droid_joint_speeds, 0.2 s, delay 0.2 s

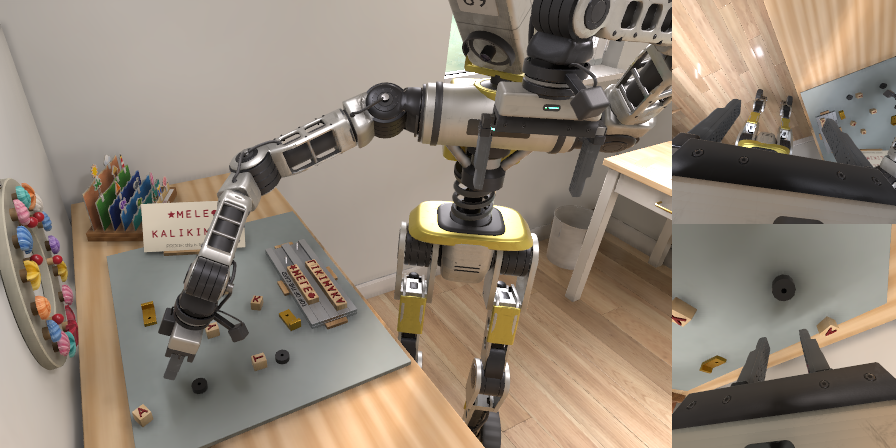R joints 47 61 -55 70 -132 78 -94, 478 -556 74, 9 -41 -91, 97 23 -1, 41. L joints 136 0 -113 59 -40 98 -127, 442 -14 475, 0 0 -100, 0 -100 0, 110. Torso joints 485. Base. Camera 1026 -171 766, -83 -13 -54, -16 99 0

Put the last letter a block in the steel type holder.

[0.19, -0.22, 0.02, -0.76, 0.56, -0.63, -1.98, 0.63, 0.00, 0.00, 0.00, 0.00, 0.00, 0.00, 0.00, 0.00, 0.000, 0.000, 0.000, 0.00]
